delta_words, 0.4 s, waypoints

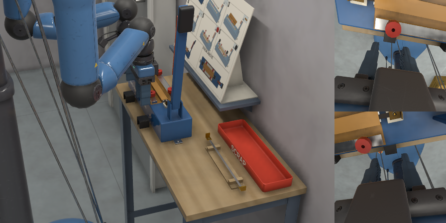R -71 870 1469, 0 100 0, 32 0 -95, 40. L -125 870 1624, 0 100 0, 32 0 -95, 40. Base. Camera 974, 0 53 85, 100 0 0

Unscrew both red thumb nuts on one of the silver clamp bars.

R right 42 up 16 away 32 cw 21 close 10 L right 15 up 14 away 5 cw 24 close 5 B500500500
